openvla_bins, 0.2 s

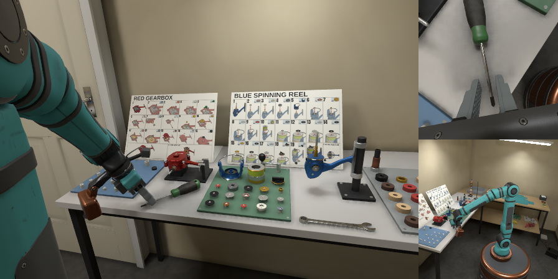R -183 184 781, 50 74 45, 49 19 -85, 24. Base. Camera 430, -7 -94 -33

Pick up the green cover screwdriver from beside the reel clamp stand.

127 109 122 127 128 129 56 128 128 128
